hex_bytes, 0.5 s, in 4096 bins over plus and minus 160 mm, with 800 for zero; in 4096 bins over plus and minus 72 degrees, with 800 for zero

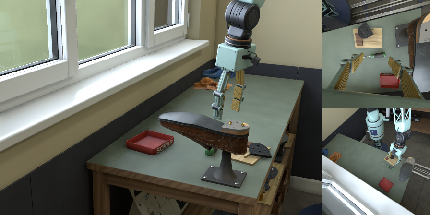R 248 469 1452, -6 99 11, -67 4 -74, 102. Base. Camera 1429, 1 31 95, 100 -2 0

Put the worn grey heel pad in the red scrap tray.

94D9376CB85F7513DA6B1800800800
